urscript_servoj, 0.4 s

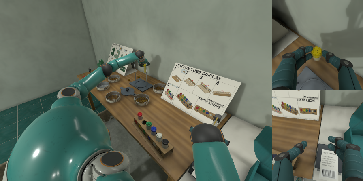R joints 97 129 -55 137 96 -49 124, 464 -341 191, 66 13 -74, 20 -98 1, 55, tips 0 -37 145, 12 36 147, -12 36 147. L joints 113 57 -64 42 -129 66 -40, 820 450 150, 60 41 -69, 58 -82 1, 23, tips 0 19 145, 12 -21 147, -12 -21 147. Torso joints 347. Base. Camera 71 -423 646, 48 67 -57, 79 -61 -6
servoj([1.7013, 2.2528, -0.9551, 2.3951, 1.6714, -0.8479, 2.1725]) # right
rq_move(143) # right
set_thumb([0.000, -0.037, 0.145]) # right
set_index([0.012, 0.036, 0.147]) # right
set_middle([-0.012, 0.036, 0.147]) # right
servoj([1.9674, 0.9865, -1.1143, 0.7257, -2.2542, 1.1583, -0.6917]) # left
rq_move(209) # left
set_thumb([0.000, 0.019, 0.145]) # left
set_index([0.012, -0.021, 0.147]) # left
set_middle([-0.012, -0.021, 0.147]) # left
set_torso([0.347])
set_base([0.000, 0.000, 0.0000])

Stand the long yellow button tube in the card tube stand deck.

set_index([0.012, 0.035, 0.147]) # right
servoj([2.0043, 1.1982, -1.0747, 1.1851, -2.2008, 1.3777, -0.6066]) # left
rq_move(240) # left
set_thumb([0.000, 0.011, 0.142]) # left
set_index([0.012, -0.014, 0.145]) # left
set_middle([-0.012, -0.012, 0.144]) # left
set_base([0.000, 0.000, 0.0002])
